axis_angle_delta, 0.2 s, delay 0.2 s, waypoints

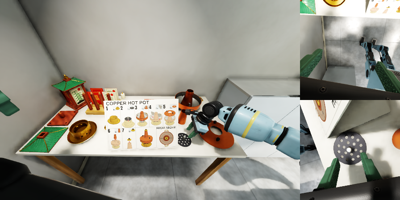R 543 -147 85, -2 28 -96, 100 8 1, 44. L 240 399 466, 0 0 -100, 0 -100 0, 110. Base. Camera 149 17 610, 77 16 -62, 20 -98 0

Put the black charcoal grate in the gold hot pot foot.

right position: -0.2 1.4 -4.7; rotation: -0.05 -0.92 -0.39 0.2; gripper: 3.1
left position: 0.0 0.0 0.0; rotation: 0.25 0.90 0.35 0.3
